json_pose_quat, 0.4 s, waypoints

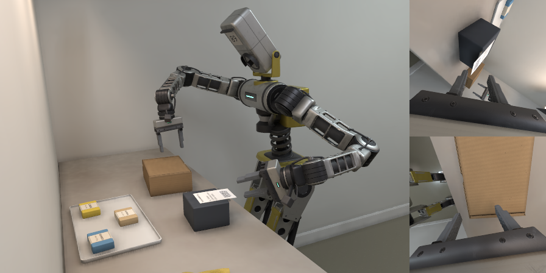R 457 -17 1006, -9 5 -100, 99 10 -8, 76. L 328 448 983, 73 -60 -32, 42 3 91, 45. Base. Camera 703 1348 1371, -27 -94 -23, -96 28 -4
{"right": {"position": [0.457, -0.017, 1.006], "rotation": [0.047, -0.669, -0.742, 0.011], "gripper": 0.076}, "left": {"position": [0.328, 0.448, 0.983], "rotation": [0.556, 0.676, 0.451, 0.171], "gripper": 0.045}, "base": [0.000, 0.000, 0.000]}

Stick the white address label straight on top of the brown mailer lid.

{"right": {"position": [0.458, -0.014, 1.012], "rotation": [0.047, -0.669, -0.741, 0.011]}, "left": {"position": [0.330, 0.448, 0.983]}}
